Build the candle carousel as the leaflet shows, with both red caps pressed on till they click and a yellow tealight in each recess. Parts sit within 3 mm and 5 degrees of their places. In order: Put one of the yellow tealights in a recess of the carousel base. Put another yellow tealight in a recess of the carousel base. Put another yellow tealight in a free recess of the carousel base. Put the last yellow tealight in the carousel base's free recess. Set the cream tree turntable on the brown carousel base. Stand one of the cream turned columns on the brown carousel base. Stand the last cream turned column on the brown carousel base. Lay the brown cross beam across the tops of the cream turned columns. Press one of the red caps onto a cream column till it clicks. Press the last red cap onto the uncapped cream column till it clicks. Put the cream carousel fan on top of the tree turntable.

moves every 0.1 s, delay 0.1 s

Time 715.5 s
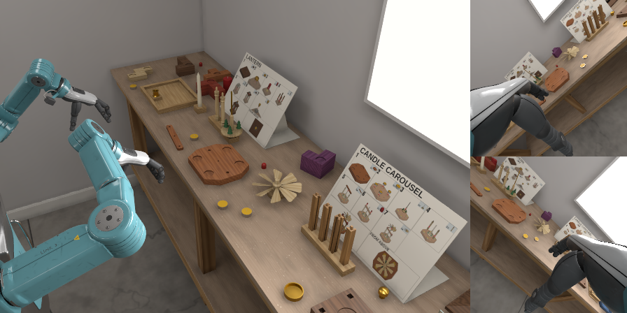C536 R435691483500600500588500547096t515488623i521606624m504606625e442655405 L383688558500600500412500453096t515512623i521394624m504394625e309688557

hold
R500499500 L500499500
Re500501500 Le503503501
R500499500e500504501 Le506506502
Re500506502 L500500500e509509503
Re500507502 Le512510504
Re500509502 Le514511504
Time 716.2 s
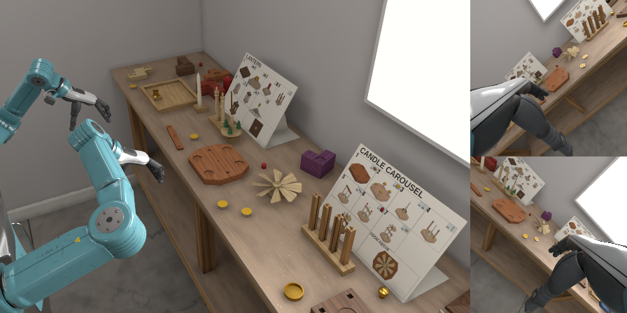C536 R435690483500600500588500547096t515488623i521606624m504606625e442657406 L383688558500600500412500453096t515512623i521394624m504394625e311690558

Re500509503 Le515511504
Re500508503 Le515510504
Re500509503 Le513509504
Re500509503 Le508505504
R500500500e500509503 L500500500e505503504
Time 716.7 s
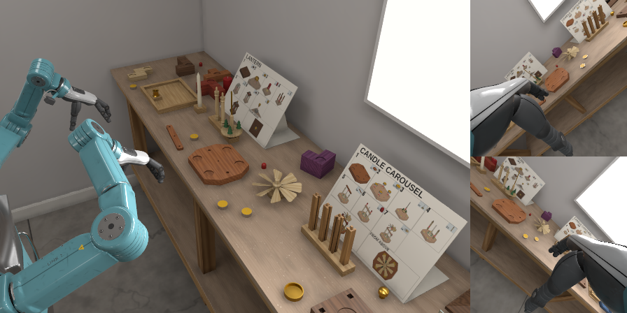C536 R435690483500600500588500547096t515488623i521606624m504606625e442661407 L383687558500600500412500453096t515512623i521394624m504394625e318695560

Re500509503 Le503502503
R500501500e500507502 L500501500e502502502
Re500503500
hold
hold
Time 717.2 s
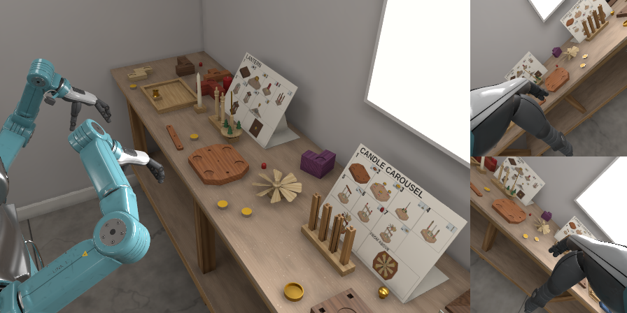C536 R435691483500600500588500547096t515488623i521606624m504606625e442665408 L383688558500600500412500453096t515512623i521394624m504394625e320697561

R501501499 L499501501m500501500
R507507491t500506501i500494501m500494500e505498487 L492508505500499500500t500494501i500506501m500506500e474496497
R514513482t500511501i500489501m500488500e509494472 L483517509500498500500t500489501i500511501m500512500e450494493
R520519473500499500500t500511501i500488501m500488500e513498462 L472525513500497500500t500489501i500512501m500512500e429488483
R525523467t500512500i500488500m500488500e517509457 L467530515500497500500t500488500i500512500m500512500
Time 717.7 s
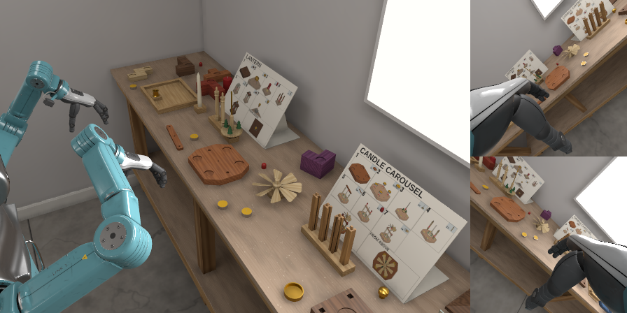C536 R438693480500600500588500547091t515494624i521599626m504600625e444664403 L380691560500600500412500452091t515506624i521401625m504400625e310695560

R528525464500499500500t500512500i500489500m500488500 L465531517500496500500t500488500i500511500m500512500
R528526464500499500500t500504500i500501500m500497500 L464531517500496499500t500496500i500499500m500502500
R528525464t500509500i500495500m500497500 L464532517500496499500t500491500i500505500m500503500
R528525464499499500500t500502500i500498500m500498500 L464532518500496499500t500498500i500502500m500502500
R528526465t500504500i500497500m500495500 L464532518500496500500t500496500i500503500m500505500
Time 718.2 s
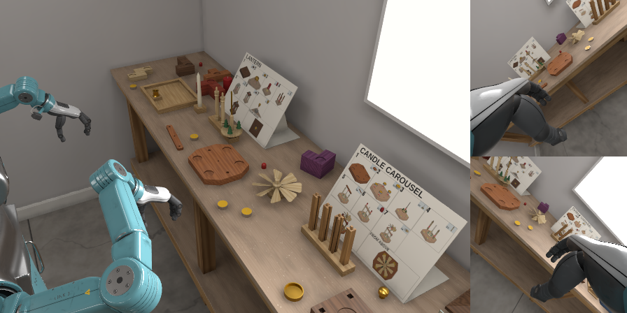C536 R451706461500600501587499548066t515507624i521589626m504588625e451672380 L362707569500600500416500446066t515493624i521411626m504412625e274681541

R528526465500499500500m500499500 L464532518500496500500m500501500
R527525464500499501500t500514499i500492500m500496500 L465532518500496500500t500486499i500508500m500504500
R527525464t500501500i500499500m500498500 L465532518500496500500t500499500i500501500m500502500
R528525464500499500500t500503500i500498500m500497500 L465532518500496500500t500497500i500502500m500503500
R528525464t500494500m500499500 L465532517500496501500t500506500m500501500
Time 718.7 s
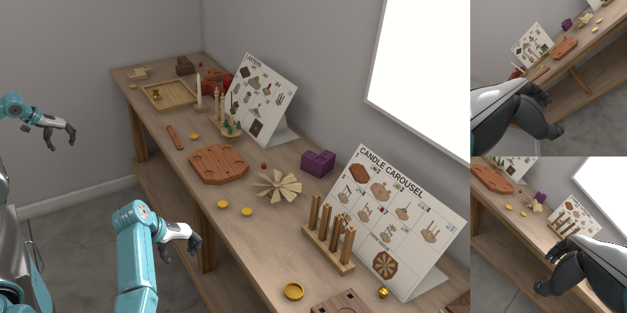C536 R466720441500600500587500550049t515517624i521581626m504583625e451684356 L343725579501600500420500440049t515483624i521419626m504417625e262680527

R528525464500499500500m500501500 L465532517500496501500
R527526465499499500500m500501500 L464532518500496500500m500499500
R527526465499499500500 L464532518501496500500e494512493
R527525464500499500500 L466531517501496500500
R528524464 L473525514500497501500
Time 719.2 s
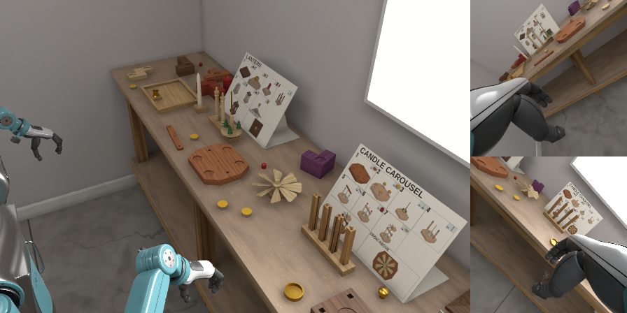C536 R480733422500600500585501552056t515512624i521582626m504583625e443693338 L324742589501600500424500435055t515488624i521418626m504418625e258684521

R528525464500499499500 L480518510500498501500
R528526465 L489510505
R526525466500499500500
R521520471 L500500500
R516514479
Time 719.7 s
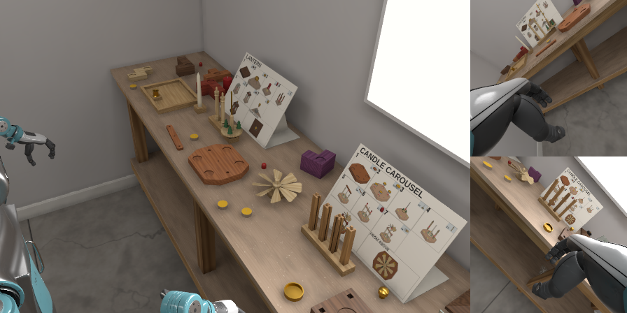C536 R494746403500600500584500554056t515512624i521582626m504583625e435697328 L315750594500600500426500432056t515488624i521418626m504417625e257687521

R509507489
hold
hold
hold
B501501500
B502505499
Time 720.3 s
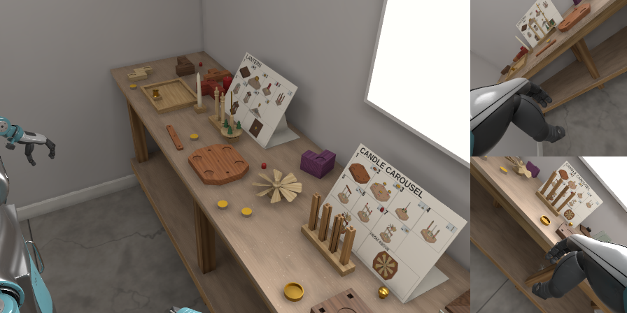C536 R498750397500600500584500554056t515512624i521582626m504583625e434698326 L315750594500600500426500432056t515488624i521418626m504417625e257687521

R500500501500499500500 B504511497
B507517496
B509522495
B511527494
B514532493
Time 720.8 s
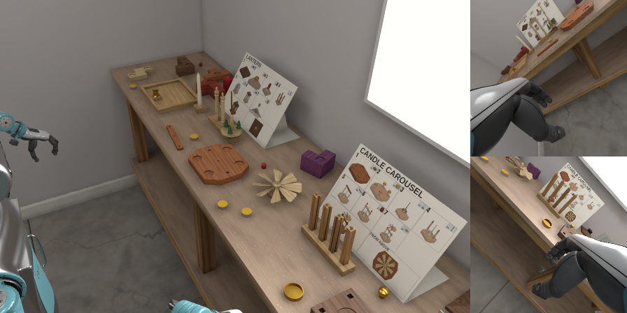C536 R497750403500600500585500553056t515512624i521582626m504583625e432698332 L316750601500600500426500433056t515488624i521418626m504417625e257687529

B516537492
B517542491
B519547490
B521550489
B523553488
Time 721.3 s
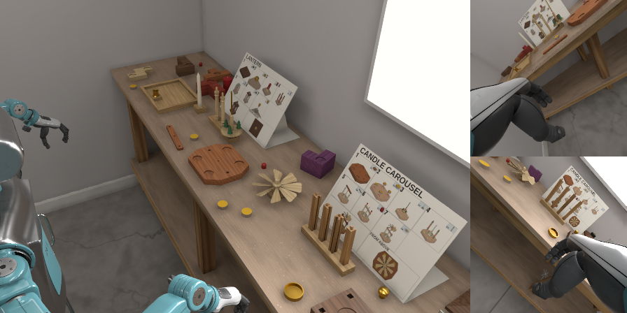C536 R495750420500600500586500551056t515512624i521582626m504583625e427698353 L320750625500600500423500436056t515488624i521418626m504417625e259687555

B524556487
B525560487
B526562486
B527564486
B528565485
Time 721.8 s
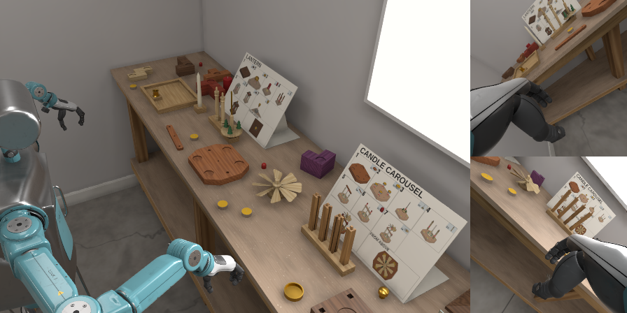C536 R492750447500600500589500546056t515512624i521582626m504583625e421698382 L328750660500600500420500439056t515488624i521418626m504417625e263687593

B528566485
B528566485
B528567486
B528567485
B528565485
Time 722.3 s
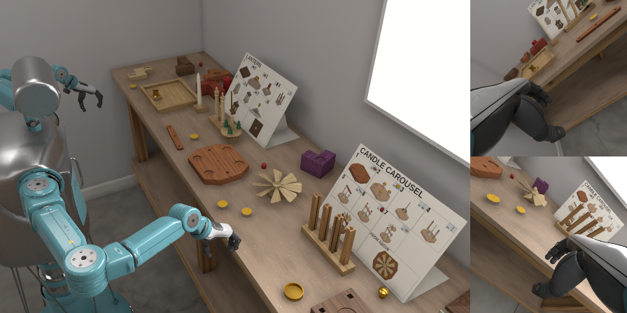C536 R490750478500600500591500541056t515512624i521582626m504583625e416698417 L338750700500600500417500444056t515488624i521418626m504417625e270687636

B527564486
B526562487
B525560487
B524557487
B523554488
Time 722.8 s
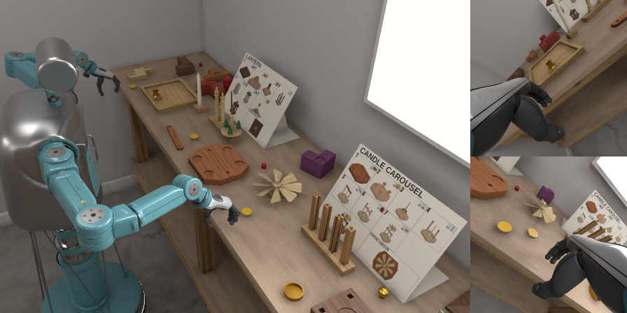C536 R490750508500600500593500536056t515512624i521582626m504583625e412698451 L350750737500600500414500449056t515488624i521418626m504417625e279687678

B522550488
B520546489
B518542491
B516538492
B513533493
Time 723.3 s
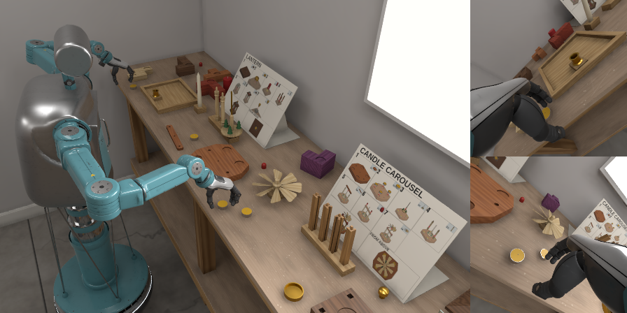C536 R491750530500600500595500532056t515512624i521582626m504583625e411698477 L362750766500600500412500452056t515488624i521418626m504417625e288687709

B511528494
B509523495
B507518496
B505512497
B503506498
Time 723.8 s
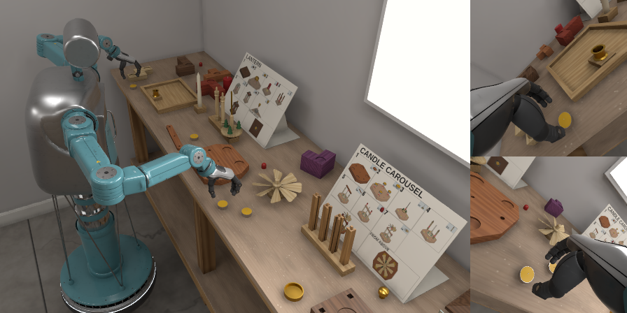C536 R492750543500600500595500530056t515512624i521582626m504583625e411698491 L368750781500600500411500454056t515488624i521418626m504417625e292687726

hold
hold
hold
hold
hold
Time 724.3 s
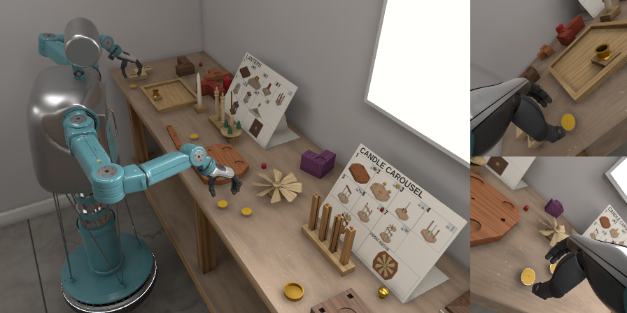C536 R492750543500600500595500530056t515512624i521582626m504583625e411698492 L369750782500600500411500455056t515488624i521418626m504417625e293687728

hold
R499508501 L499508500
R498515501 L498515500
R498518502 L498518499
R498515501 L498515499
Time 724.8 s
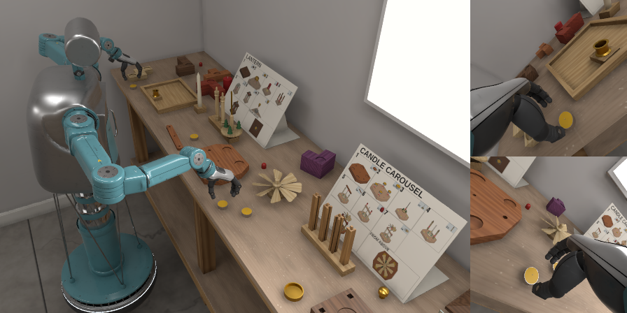C536 R492754544500600500595500530056t515512624i521582626m504583625e411698493 L368754782500600500411500455056t515488624i521418626m504417625e293688728

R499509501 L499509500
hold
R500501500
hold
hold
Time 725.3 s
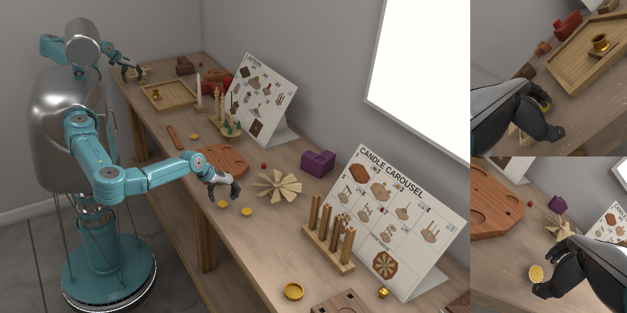C536 R491758544500600500595500530056t515512624i521582626m504583625e411699493 L368757782500600500411500455056t515488624i521418626m504417625e294689728

hold
L506500509
R500499499 L512501517
L515501520
L513500518
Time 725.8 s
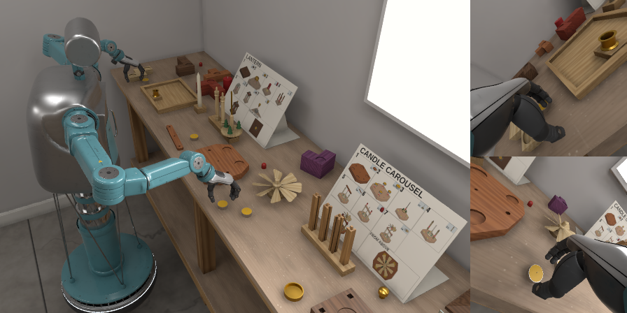C536 R491758544500600500595500530056t515512624i521582626m504583625e411699493 L370758785500600500411500455056t515488624i521418626m504417625e296690731

L508499511500499500500
L503500504
hold
L500500500
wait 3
L507500511
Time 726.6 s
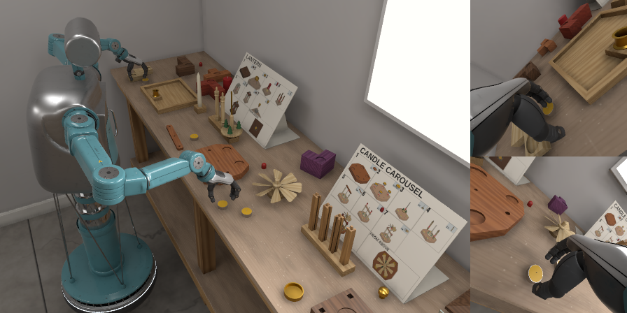C536 R491757544500600500595500530056t515512624i521582626m504583625e411699493 L374758790500600500411500454056t515488624i521418626m504417625e301691735

L515500521
L519500524500501500500
L516500522
L509499513
hold
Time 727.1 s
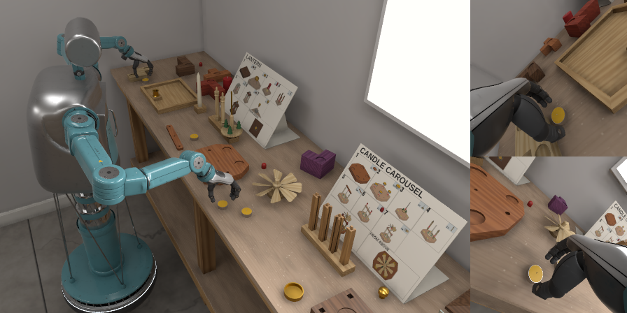C536 R492757544500600500595500530056t515512624i521582626m504583625e411699493 L381758799500600499411500455056t515488624i521418626m504417625e310693741

hold
L500500500
R500502501500501500500 L501502500
R499508503 L502508498
R498515505 L502515496
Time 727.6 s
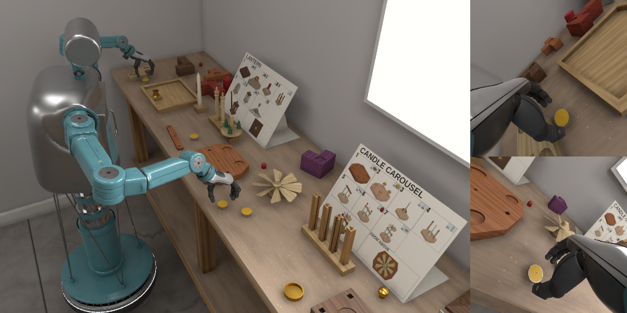C536 R492758544500600500596500529056t515512624i521582626m504583625e411699493 L382758800500600500411500455056t515488624i521418626m504417625e311693742

R499518504 L502518496
R500517502 L501516498
R500510500 L500510500
hold
hold
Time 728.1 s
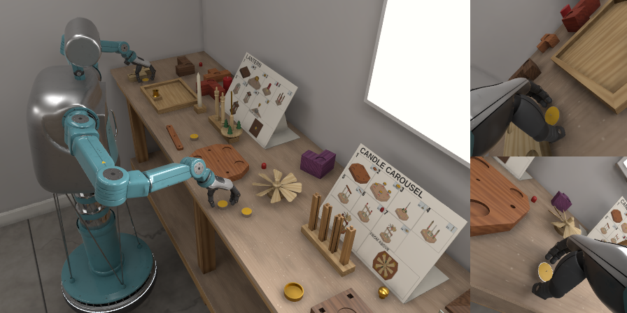C536 R491765546500600500596500529056t515512624i521582626m504583625e412701494 L383765799500600500411500455056t515488624i521418626m504417625e312694742

Rt500503500i500498500m500497500 Lt500497500i500502500m500503500
Rt500505500i500496500m500495500 Lt500495500i500504500m500505500
Rt500505500i500496500m500495500 Lt500495500i500504500m500505500
Rt500505500i500495500m500495500 Lt500495500i500505500m500505500
Rt500504500i500494500m500495500 Lt500496500i500506500m500505500
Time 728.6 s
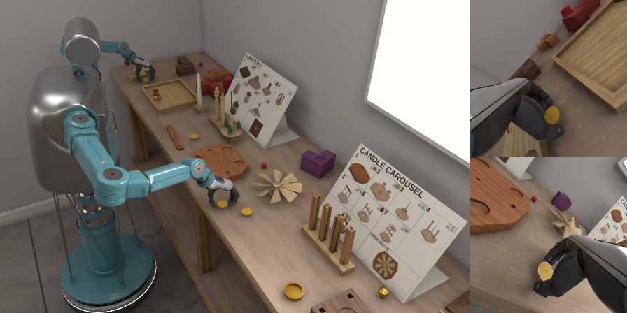C536 R491765545500600500596500529047t515516624i521579626m504578625e412701494 L383765799500600500411500455047t515484624i521421626m504422625e312694742

Rt500504500i500494500m500495500 Lt500496500i500506500m500505500
Rt500503500i500494500m500495500 Lt500497500i500506500m500505500
Rt500504500i500493500m500495500 Lt500496500i500507500m500505500
Rt500504500i500493500m500495500 Li500507500m500505500
Rt499500500i500493499m500495500 Lt499500500i500507499m500505500
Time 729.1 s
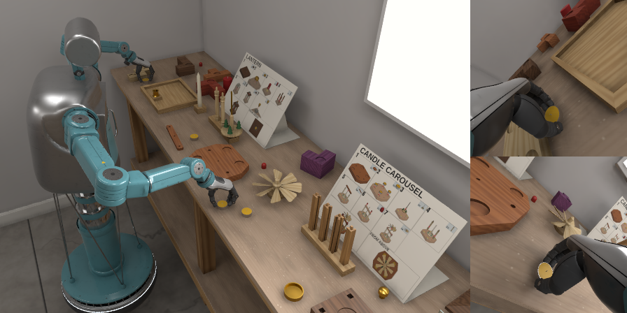C536 R491765545500600500596500529035t515520624i521570626m504571625e412701494 L383765799500600500411500455035t516480624i521430626m504429625e312694742

Rt500501500i500497499m500499500 Lt500499500i500503499m500501500
Rt500507499i500495499m500499499 Lt500493499i500505499m500501499
Rt501514498i500494499m500499499 Lt501487498i500506498m500501499
Rt501516497i500491498m500497499 Lt501484497i500509498m500503499
Rm500496499
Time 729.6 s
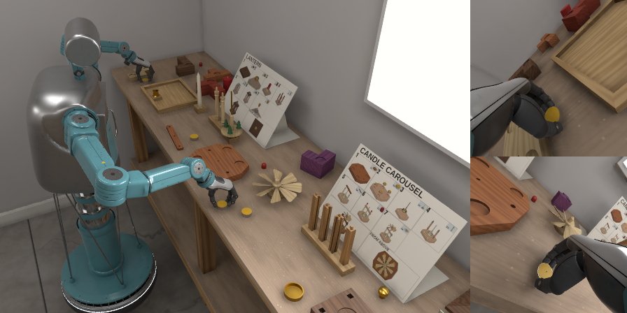C536 R491765545500600500596500529032t515521624i521568626m504569625e412701493 L383765799500600500411500455032t515479624i521433626m504431625e312694742

R500498500t502514497i499489497m500494499 L500498500i499510497m500505498
R500489500m500494498 L500488500t502486497
R500478501 L500477499
R498473505 L502471494
R495474513 L506472487
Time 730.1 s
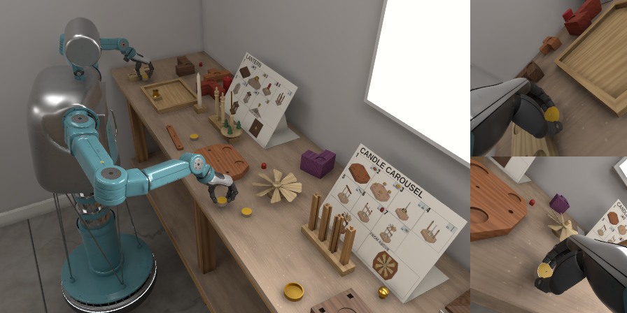C536 R491759546500600500596500529031t516522624i521567626m504568625e412700493 L383759799500600500411500455031t515479624i521433625m504432625e311693742

R491484527 L512479476500502499500e491495494
R487493540500500501500 L517486465500504499500e491496494
R484499548 L520488457500505500500e493495495
R483500550499500501500 L522488453500505501500
R482502551e527501523 L523488451499505500500
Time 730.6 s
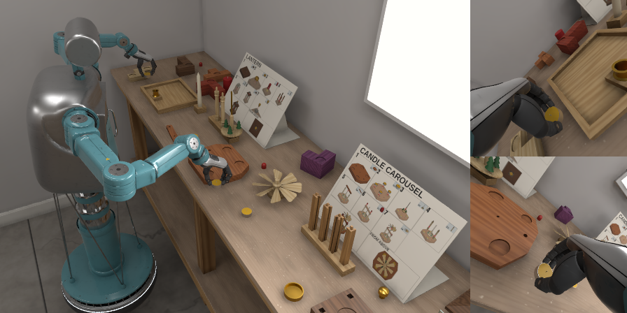C536 R486753562499600500596501529031t516522624i521567626m504568625e418700497 L389750785500600501409500459031t515478624i521433625m504432625e306690739

R483503549500500501500 L524488450499505500500
R486503540 L524488451499505500500
R489503529 L524488450499506500500
R494502516 L523488450500506500500e510504507
L523489451500505500500
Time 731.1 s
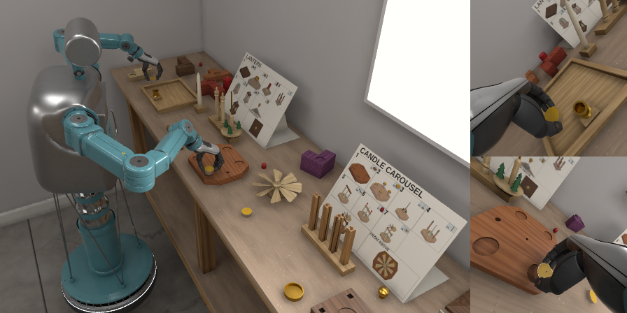C536 R478755585498600499596502529031t516522624i521567626m504568625e430701508 L402742755500600500405500469031t515478624i521433625m504432625e307687739

L524488451499505500500
L524488450499505500500
L523488451500505500500
L523488451500505500500
L523488451499505500500
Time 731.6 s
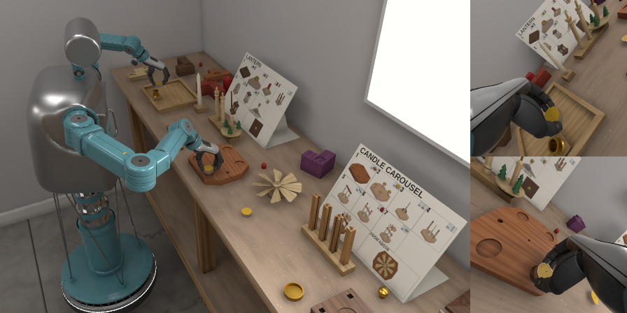C536 R478755586498600499596502529031t516522624i521567626m504568625e431702509 L414736729500600501403500477031t515478624i521433625m504432625e319690745

L524488451499505500500
L524488450500506500500
L523488450500506500500
L523488451499505500500e568507499
Rt500515497m500496499 L524488451499505500500e569503493
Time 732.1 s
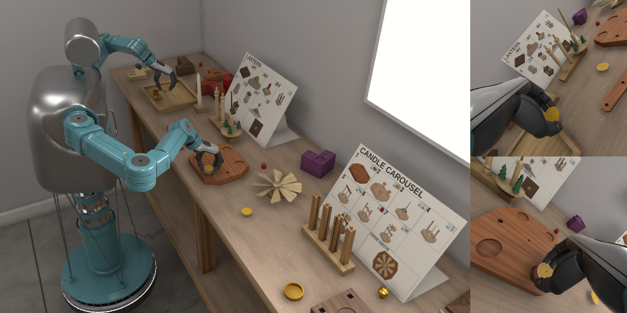C536 R478755586498600499596502529031t516522624i521567626m504568625e431702509 L426730702500600500401500487031t515478624i521433625m504432625e348696751

L524489451500506500500e569499485
L524490451500507500500
L526493451500507500500
L529498452500506500500
L533503455500505500500
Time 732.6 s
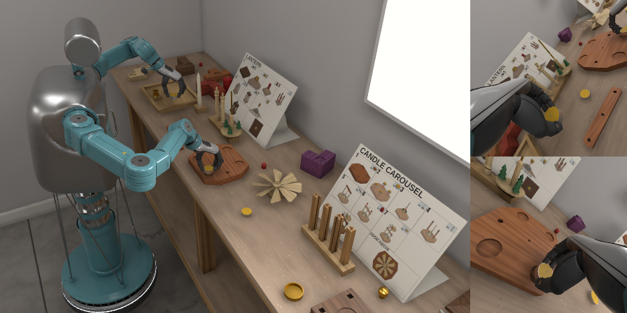C536 R478755586498600499596502529031t515522624i521567626m504568625e431702509 L439725676499600500400499498031t515478624i521433625m504432625e383696742

L535508458499505500500
L537514462499505500500m500504500e536505467
L539518465500504499500e530506470
L540521467500504499500
L540524469499505499500
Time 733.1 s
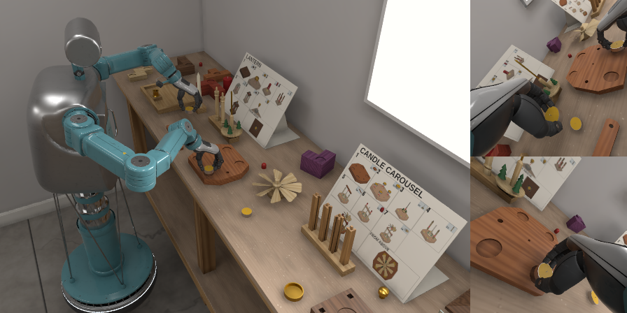C536 R478755586498600499596502529031t515522624i521567626m504568625e431702509 L458731654498600500400498506031t515478624i521433625m504432626e406698724

L540525470499505499500
L540526471500505499500
L541525471500506499500
L541525471499506499500
L541525471499505499500
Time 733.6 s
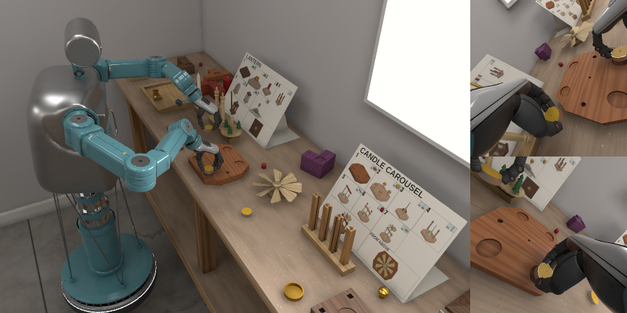C536 R478755586498600499596502529031t515522624i521567626m504568625e431702509 L476743639498600500401498514031t515478624i521433625m504432626e416705706

L539524472500505499500
L533521477500504499500
L525515483499503498500
L514508492
L505503499e501498497
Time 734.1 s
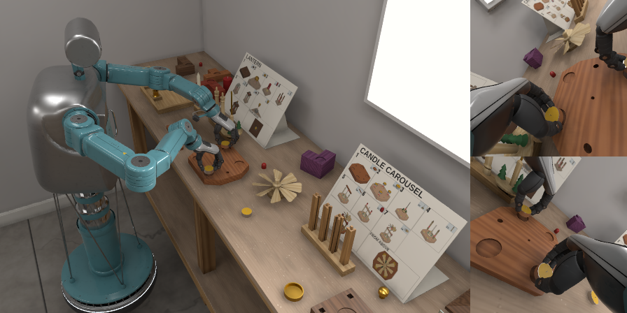C536 R478755585498600499596502529031t515522624i521567626m504568625e431702509 L495754624498600500403498522031t515478624i521433625m504432626e422708685

hold
hold
hold
L501500500500500500500
L500500500
L500500500
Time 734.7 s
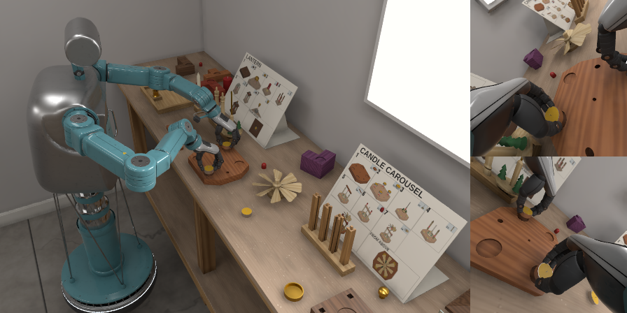C536 R478755586498600499596502529031t515522624i521567626m504568625e431702509 L495754625499600500403499522031t515478624i521433625m504432626e422708684

hold
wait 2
R500500501 L500501501
R499501503 L499502502
R499504503 L499505501
R500508501 L500507500
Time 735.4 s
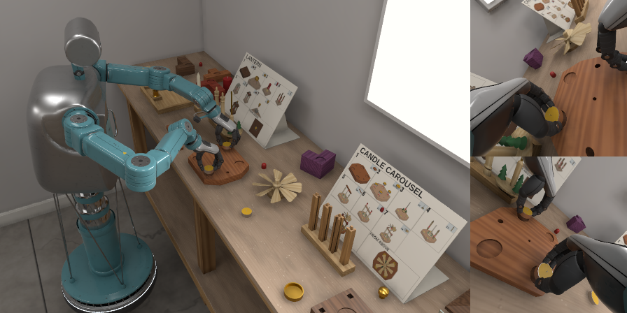C536 R478755586498600499596502529031t515522624i521567626m504568625e431702510 L495755625499600500403499522031t515478624i521433625m504432626e422708684

R501510499 L500509500i499509498m501505498
R500509499 L500510500
R500506500t502515497m501496499
L500502500
hold
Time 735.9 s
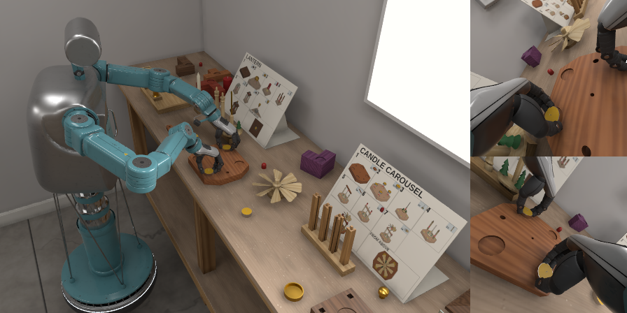C536 R478759586498600499596502529031t515522624i521567626m504568625e431703510 L495759625499600500403499522031t516478624i521433626m504432625e421710684

hold
Rt501508499i499495499m500498500 Lt500493499i500505499m500502499
Rt499500500i500500501m499500500 Lt500499500i500500501m500500501
Rt500499500i500501500m500501500 Lt500501500i500499500m500499500
R500501500t500499500i500502500m500502500 Lt500502500i500498500m500499500
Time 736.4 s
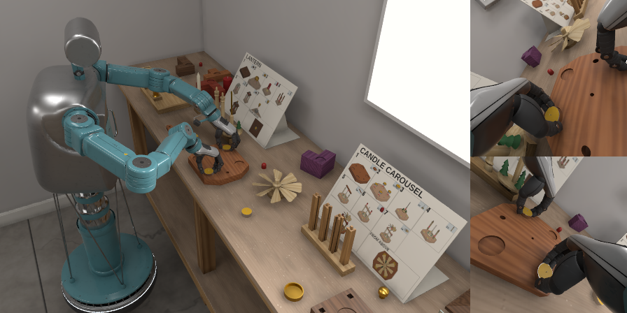C536 R478759586498600500596502529032t515520625i521567626m504568626e431703510 L495759625499600500403499522032t516479624i521432626m504431626e421710684

Rt500499500i500503500m500503500 Lt500502500i500498499m500498499
Rt500498500i500504500m500503500 Lt500503500i500497500m500497500
Rt501494500i500513500m500508500 Lt500506500i500490500m500492500
Ri500514499 Lt500504500i500491500m500493500
Rt500498500i500513499m500506500 Lt500501500i500492500
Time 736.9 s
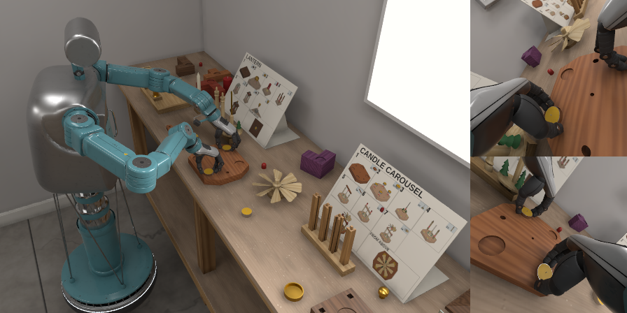C536 R478759586498600500596502529040t515517625i521571626m504573626e431703510 L495759625499600500403499522040t516483624i521428626m504427626e421710684

Rt500501499m500504499
Ri500499500m500504500
Ri500495501
Rt500501500 Li500500499
Ri500496500 Li500501500
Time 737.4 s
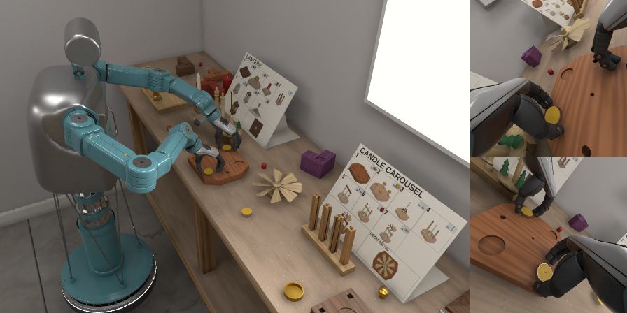C536 R478759586498600499596502529050t515515624i521581625m504579625e431704510 L495759625499600500403499522048t516484624i521420626m504422625e421710684

Ri500496500m500499500 Li500502500
R500495500m500498500 L500494500
R500484500 L500483500
R503477495500501500500t500495500i500504500m500503500 L494476502t500505500i500496500m500496500
R507478488500503500500i500506500 L484477505
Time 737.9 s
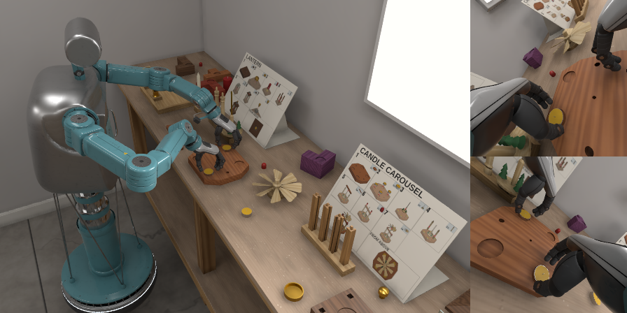C536 R478755586498600500596502529046t515516624i521576626m504579625e431702510 L495754625499600500403499522047t516484624i521422625m504422625e422709684

R513487478500506500500 L472484509
R520496466500509500500 L462491513e492498535
R525503459500511500500 L457499519m500499500e488501540
R526505457500513499500 L458504525
R527505457499514499500 L463509531
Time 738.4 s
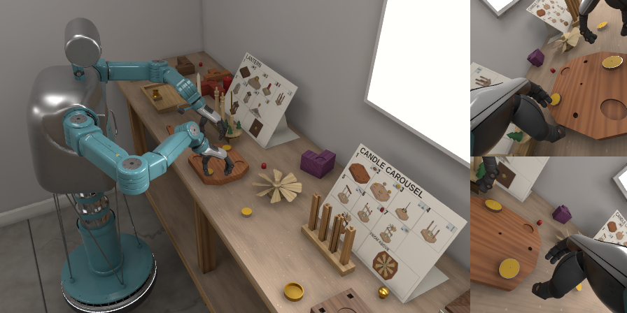C536 R487751570498600500599502514056t515511624i521582626m504582625e426700504 L478749632500600500403500522056t515489624i521418625m504418625e418707700

R528505457499514499500 L468512536
R529507459500513499500 L472514539501500501500
R529508459500511499500 L474515540
R530508461500510499500e501499501 L477514535500500500500e472503532
R532508462499510499500 L482511527
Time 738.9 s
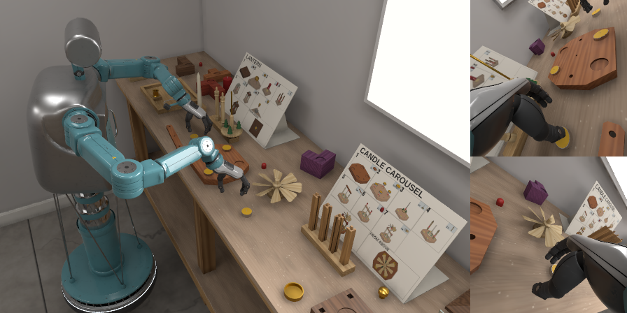C536 R502754547499600500600501491056t515511624i521582626m504582625e423701501 L462755652500600500403500522056t515489624i521418625m504418625e406712721

R529507468499509499500 L489507517
R523507475500507499500
R515504484500505499500
R506502493 L500500500
hold
